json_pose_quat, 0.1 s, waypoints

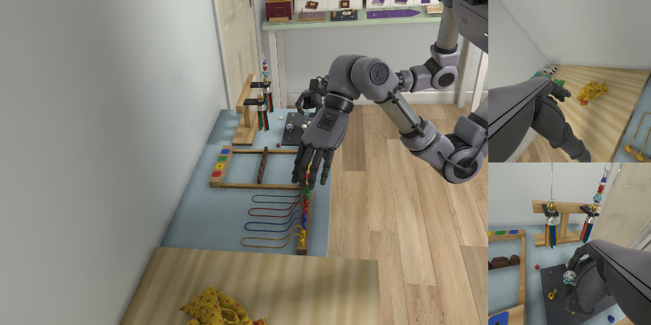R 460 -350 99, 31 28 -91, 59 -81 -5, 11, tips 15 27 108, 22 62 109, 5 45 63, -12 43 56, -28 39 51. L 560 266 330, 9 0 -100, -67 -74 -7, 96, tips 15 12 123, 26 -105 124, 5 -106 125, -16 -106 122, -40 -102 103. Base. Camera 712 1066 934, 0 -82 -58, -99 8 -11
{"right": {"position": [0.460, -0.350, 0.099], "rotation": [0.087, -0.931, -0.296, -0.193], "gripper": 0.011, "thumb": [0.015, 0.027, 0.108], "index": [0.022, 0.062, 0.109], "middle": [0.005, 0.045, 0.063], "ring": [-0.012, 0.043, 0.056], "little": [-0.028, 0.039, 0.051]}, "left": {"position": [0.560, 0.266, 0.330], "rotation": [0.018, -0.931, 0.363, -0.043], "gripper": 0.096, "thumb": [0.015, 0.012, 0.123], "index": [0.026, -0.105, 0.124], "middle": [0.005, -0.106, 0.125], "ring": [-0.016, -0.106, 0.122], "little": [-0.040, -0.102, 0.103]}, "base": [0.000, 0.000, 0.000]}

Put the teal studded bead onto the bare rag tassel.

{"right": {"position": [0.540, -0.400, 0.208], "rotation": [0.085, -0.931, -0.301, -0.190], "gripper": 0.000, "thumb": [0.016, 0.034, 0.106], "index": [0.022, 0.056, 0.106], "little": [-0.027, 0.039, 0.051]}}
